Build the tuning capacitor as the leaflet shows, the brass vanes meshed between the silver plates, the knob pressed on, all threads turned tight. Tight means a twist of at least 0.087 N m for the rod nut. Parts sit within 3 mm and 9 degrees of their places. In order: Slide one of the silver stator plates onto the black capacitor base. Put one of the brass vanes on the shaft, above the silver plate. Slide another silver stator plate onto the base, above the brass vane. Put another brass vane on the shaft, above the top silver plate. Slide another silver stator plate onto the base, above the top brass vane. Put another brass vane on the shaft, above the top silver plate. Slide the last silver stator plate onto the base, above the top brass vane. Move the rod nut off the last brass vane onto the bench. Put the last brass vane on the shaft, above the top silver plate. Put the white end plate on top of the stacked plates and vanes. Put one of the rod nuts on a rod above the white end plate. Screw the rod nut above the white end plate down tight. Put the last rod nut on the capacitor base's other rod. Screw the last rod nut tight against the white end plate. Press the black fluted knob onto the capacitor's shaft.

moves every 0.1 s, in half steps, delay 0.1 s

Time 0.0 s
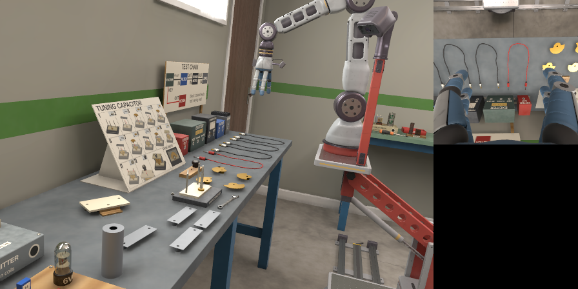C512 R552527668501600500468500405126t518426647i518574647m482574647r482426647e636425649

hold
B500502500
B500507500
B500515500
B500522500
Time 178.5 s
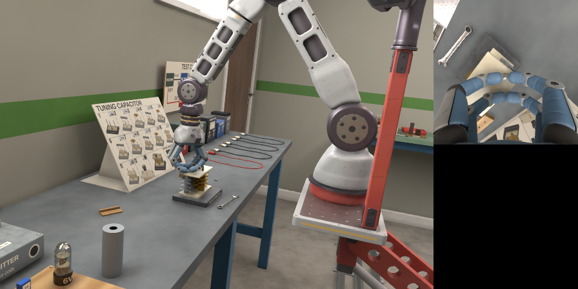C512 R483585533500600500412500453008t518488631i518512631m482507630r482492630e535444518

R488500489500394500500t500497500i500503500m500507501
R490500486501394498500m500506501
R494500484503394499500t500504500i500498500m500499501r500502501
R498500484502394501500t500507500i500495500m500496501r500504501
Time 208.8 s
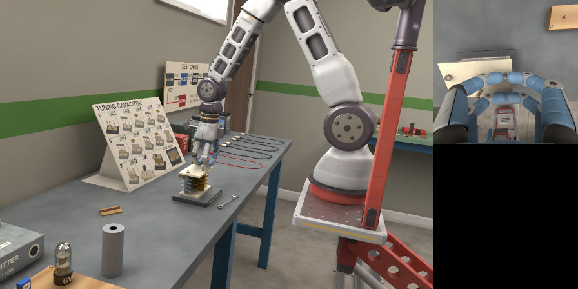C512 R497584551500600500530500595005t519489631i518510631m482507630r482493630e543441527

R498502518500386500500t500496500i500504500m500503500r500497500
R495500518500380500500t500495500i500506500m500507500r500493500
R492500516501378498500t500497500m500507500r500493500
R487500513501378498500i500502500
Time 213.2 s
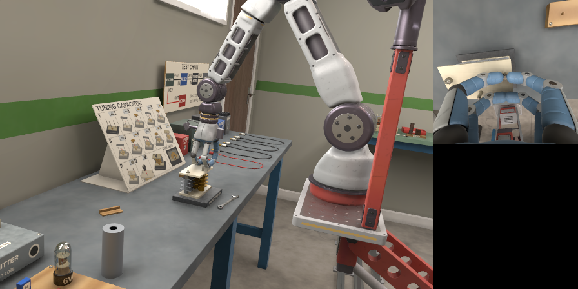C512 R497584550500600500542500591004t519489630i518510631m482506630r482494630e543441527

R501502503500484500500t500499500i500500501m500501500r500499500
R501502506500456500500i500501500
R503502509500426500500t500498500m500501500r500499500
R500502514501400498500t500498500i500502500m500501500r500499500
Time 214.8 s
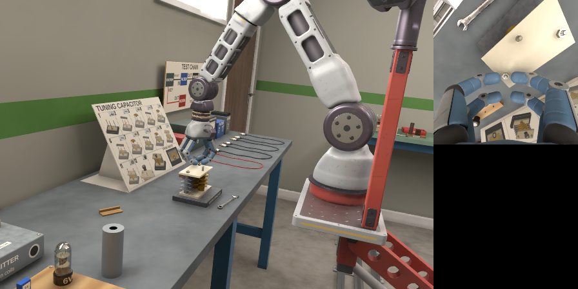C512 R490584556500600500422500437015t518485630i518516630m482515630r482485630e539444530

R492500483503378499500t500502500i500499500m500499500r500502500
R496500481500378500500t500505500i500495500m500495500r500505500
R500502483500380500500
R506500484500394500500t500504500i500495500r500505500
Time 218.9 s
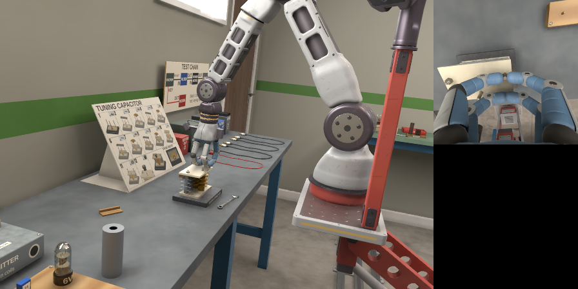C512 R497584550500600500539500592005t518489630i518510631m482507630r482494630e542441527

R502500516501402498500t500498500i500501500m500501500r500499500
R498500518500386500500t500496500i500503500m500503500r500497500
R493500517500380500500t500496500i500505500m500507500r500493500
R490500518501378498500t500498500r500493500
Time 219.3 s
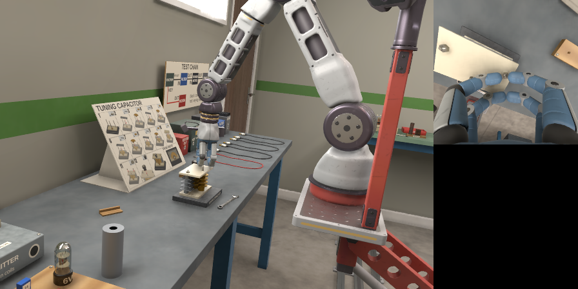C512 R497585553500600500475500597009t518487630i518512631m482508630r482492630e543442529

R487500515501376498500i500502500
R485500512500378500500m500503501
R483500508500378500500
R481500504502378501500
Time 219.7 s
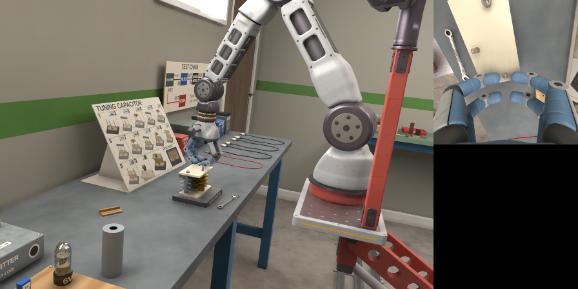C512 R495585556500600500409500542015t518484630i518516631m482515630r482486630e541443530

R481500497502378501500r500499500
R482500495500378500500
R484500492501378498500
R486500488501378498500
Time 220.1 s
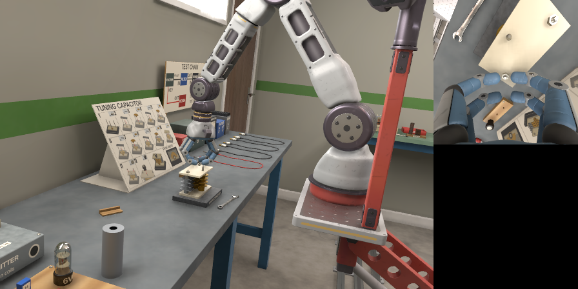C512 R491585556500600500410500456015t518484630i518516631m482515631r482485630e539444530

R490500483500378500500
R492502483500378500500t500502500i500498500m500498500r500501500
R496500481502378501500t500505500i500495500m500495500r500505500
R499500480502380501500i500495500
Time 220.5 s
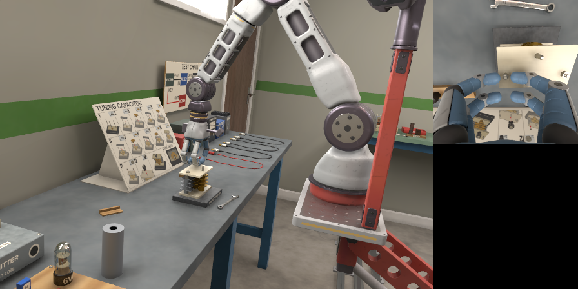C512 R489585553500600500477500403015t518485630i518515631m482515631r482485630e538444529

R504500483500392500500t500504501i500495500m500495500
R506500487500412500500t500498500i500495500m500495500r500505500
R504500493500452500500i500499500m500495500r500505500
R501502498500488500500m500495500
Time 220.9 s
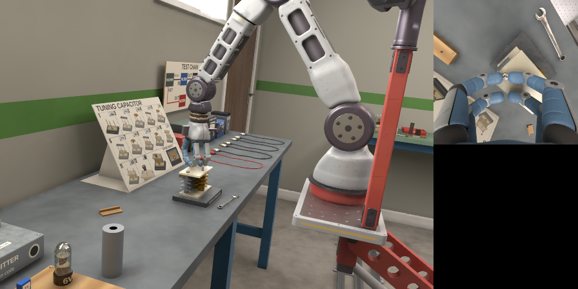C512 R489584550500600500552500415006t518489631i518511631m482510631r482490630e538444527

R499502502500506500500t501500500i500499499m500498499
R498500503500516500500t500504499i500494497m500496497r500503498
R496500507500540500500i500493497m500496496r500504497
R495500511500570500500t500504498i500493497m500495497r500504497
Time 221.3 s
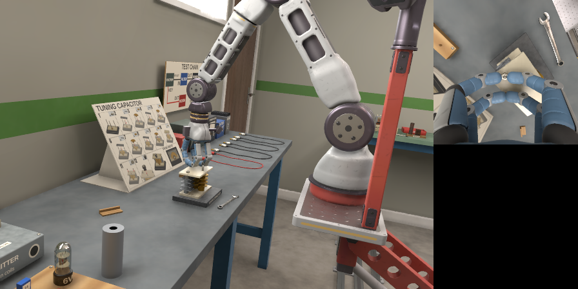C512 R489585550500600500553500415007t518487630i518510631m482506631r482493631e538444527

R496500517500598500500t500503499r500504498
R499500519499614502500
R504500519499620502500i500492496m500495498r500505498
R507502519498620499500t500504498i500491495m500494497r500506497
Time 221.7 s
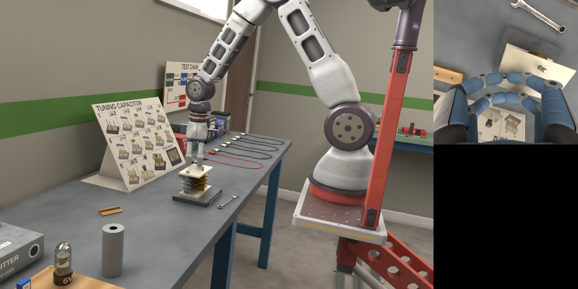C512 R488584552500600500491500400005t518489630i518510631m482506630r482493630e538444528

R510502517498620499500i500490494
R514502514500622500500t500505497i500489494m500493496r500507496
R518502510500622500500i500488493m500492495r500508495
R520500506499622502500i500487493m500491495r500509495
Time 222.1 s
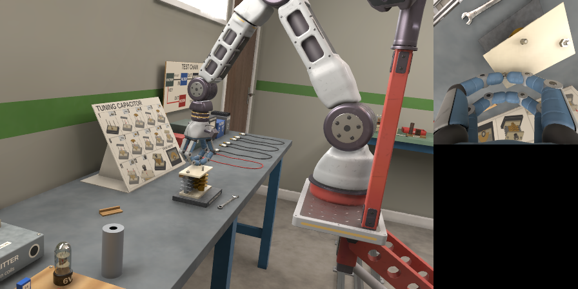C512 R490585556500600500417500444005t518489630i518510631m482505630r482494630e539444530

R521500502499622502500t500506496i500487492m500491494r500509494
R520502499500620500500i500486491m500490493r500510494
R519502493498620499500
R518502491498622499500
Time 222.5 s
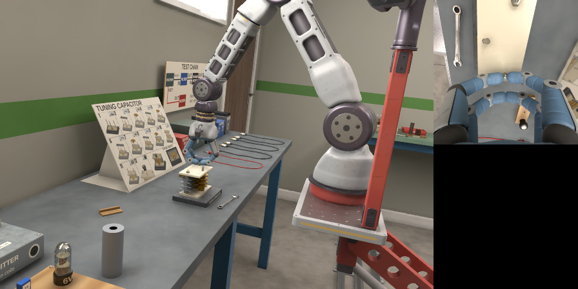C512 R494585556500600500404500528005t518489630i518510631m482505630r482494629e541443530

R514500486500622500500
R511500483500620500500
R508500481499622502500
R503500481499620502500
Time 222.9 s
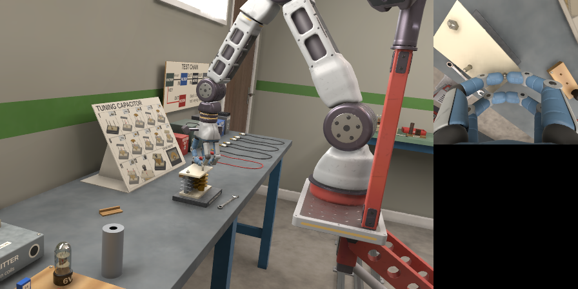C512 R497585554500600500461500592005t518489630i518509631m482505630r482494629e542442529

R500500483498606499500
R496500485498586499500
R497500491500552500500
hold
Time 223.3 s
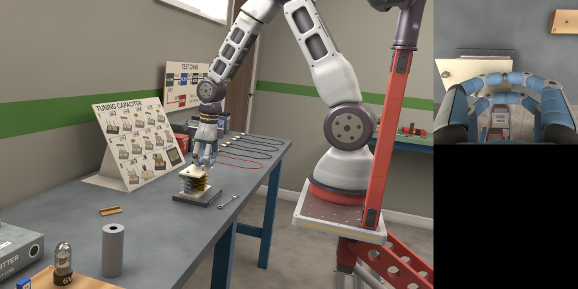C512 R497585551500600500535500593005t518489630i518509631m482505630r482494629e542441527

hold
R498500499500500500500
hold
hold
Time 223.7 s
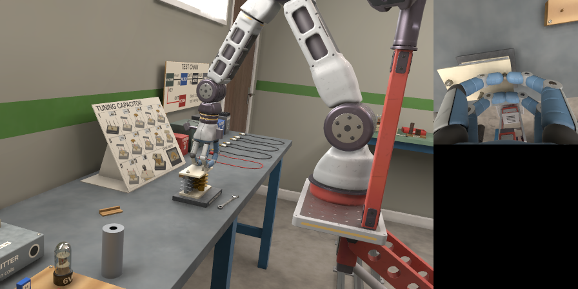C512 R497585550500600500544500590005t518489630i518509631m482505630r482494629e542441527

R500500500500492500500t500505497i500489493m500492495r500508495
R502500501500482500500t500502499i500496498m500497498r500503498
R501500506500456500500t500499500i500501500m500501500r500499500
R503500509500426500500
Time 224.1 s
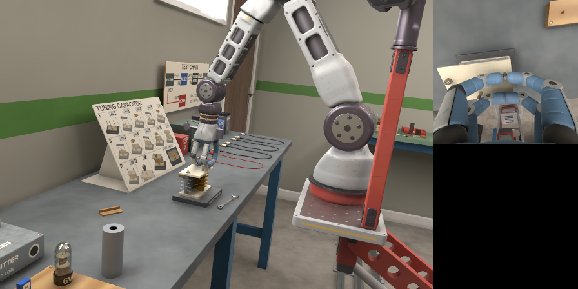C512 R497585550500600500540500592005t518489630i518509631m482505630r482494630e542441527

R500502514500400500500t500498500i500501500m500501500r500499500
R498502518500386500500t500498500i500501500m500501500r500499500
R493500517500380500500t500496500i500503500m500503500r500497500
R492500516502378501500t500496500i500506500m500507500r500494500
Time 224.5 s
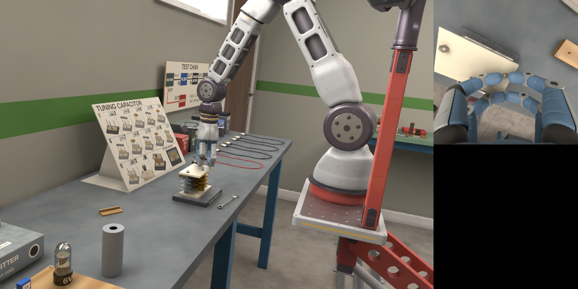C512 R497585553500600500475500597008t518487630i518511631m482507630r482492630e542442529

R487500515502376501500t500498500m500508500r500494500
R485500512501376498500i500502500r500495501
R483500508501378498500
R481500504502378501500t500500501
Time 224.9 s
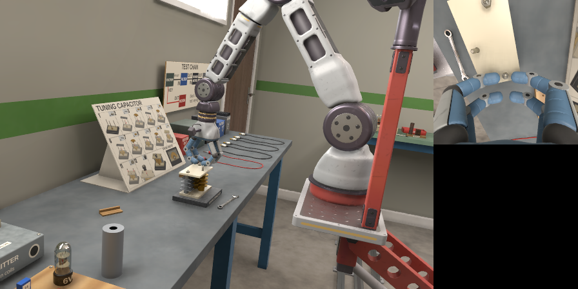C512 R495585556500600500409500542016t518484630i518516631m482514630r482486630e541443530

R482500498502378501500
R482500495500378500500
R482500490501378498500
R485500487501378498500
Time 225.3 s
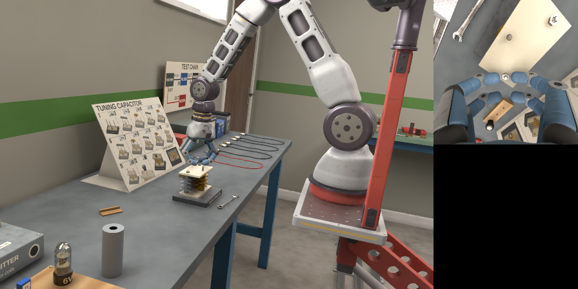C512 R491585556500600500410500456016t518484631i518516631m482515630r482485631e539444530

R490500483502378501500
R494500484500378500500t500502500i500498500m500499501r500502500
R498500482500378500500t500506500i500494500m500496501r500505500
R498500482500380500500
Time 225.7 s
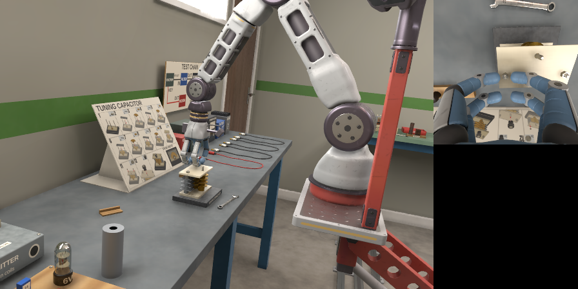C512 R489585553500600500478500403015t518484631i518515631m482515630r482485631e538444529

R504500483502392501500i500494500m500495500r500505500
R506500487502412501500t500499500i500494500m500494500r500505500
R504500493500452500500i500499499m500494499r500505500
R501502498500488500500m500494500r500505500
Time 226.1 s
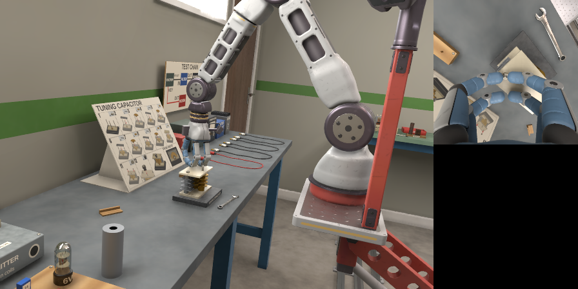C512 R489584550500600500552500415006t518489631i518510632m482510631r482491631e538443527

R499502502500506500500t500502498i500496497m500498498r500502498
R498500503500516500500t500504498i500492497m500496497r500504497
R496500507500538500500
R495500511500566500500i500492496m500496497r500504497
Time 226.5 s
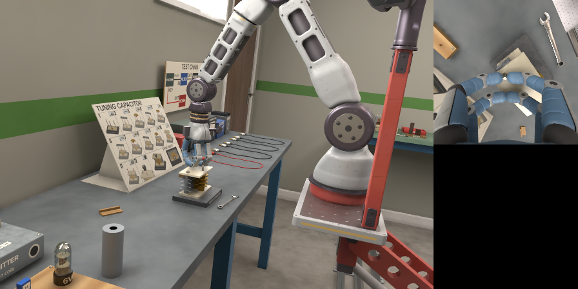C512 R489585550500600500553500415005t518489630i518510631m482507630r482494630e538444527

R496500514498590499500t500504498i500491495m500495497r500505497
R498502518497606501500t500505498i500490495m500494497r500506497
R502502518499612502500t500506497i500489494m500494497r500506497
R505502518500614500500m500493496r500507496
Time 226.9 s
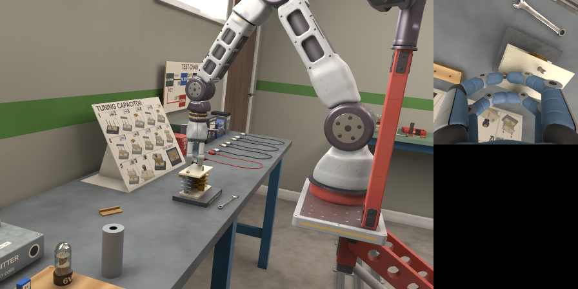C512 R488585552500600500496500400005t518489631i518510631m482506629r482494629e538444528

R509502516500614500500i500487493m500492496r500508496
R512502515500612500500t500507496i500487492m500491495r500509495
R515502513500612500500
R518502510500612500500t500508495i500485491m500490494r500510494
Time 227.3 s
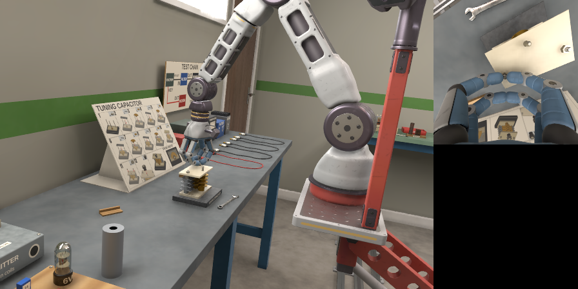C512 R490584555500600500424500435005t518489631i518510631m482506630r482494630e539444530

R518502505499612502500
R519502501499612502500
R519502496498614499500
R519502493498614499500
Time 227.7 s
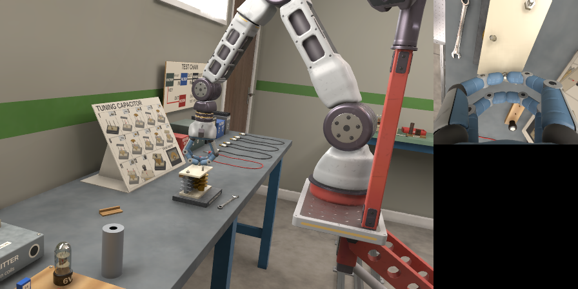C512 R493585557500600500400500501004t518489630i518510631m482506630r482495630e541443530

R517502490500612500500
R513500487500612500500
R510500485500612500500
R507502483500610500500
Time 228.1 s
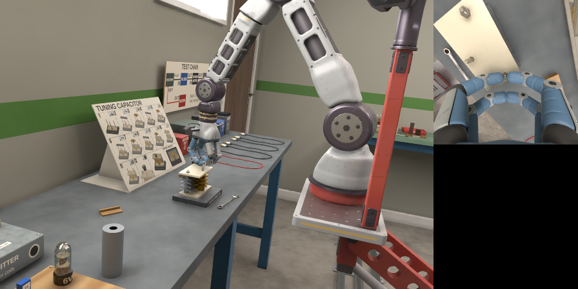C512 R496585555500600500440500580004t518489631i518510631m482506630r482495630e542442530

R504502483499600502500
R500500486497582501500
R498500492498548499500
hold
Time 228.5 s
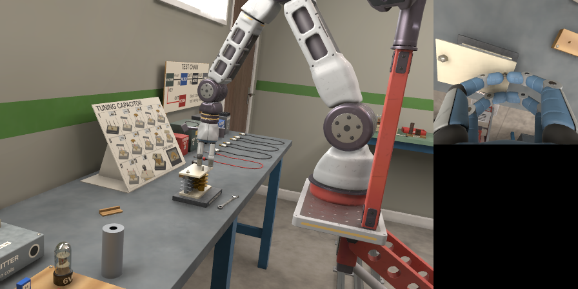C512 R497585552500600500508500600004t518489631i518510631m482506630r482495630e543441528

R499500497500502500500
hold
R500500500t500506497i500488493m500492495r500508495
Rt500502499i500496498m500497499r500503499
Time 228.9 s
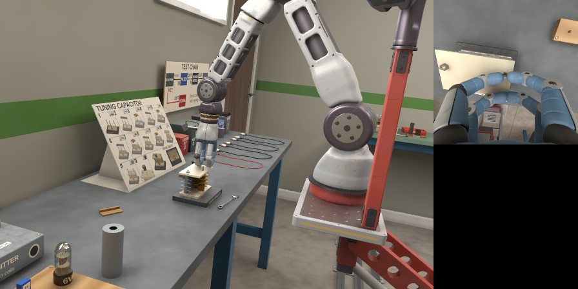C512 R497584551500600500516500599004t518489631i518510631m482506630r482495630e542441528

Rt500499500i500501500m500501500r500499500
hold
Rt500498500i500501500
Rt500498500i500502500m500501500r500499500
Rt500496500i500504500m500503500r500497500
Rt500495500i500506500m500507500r500492500
Rt500497500i500504500
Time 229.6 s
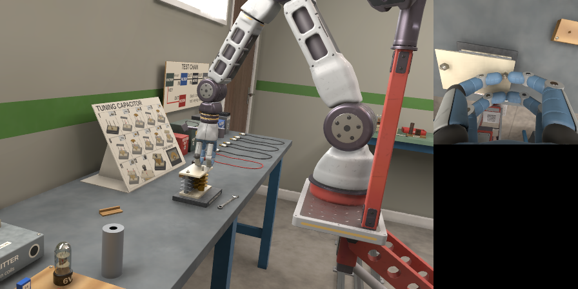C512 R497585551500600500516500599008t518487631i518511631m482508630r482493630e542441528

Rt500499500
Rm500503501
hold
hold
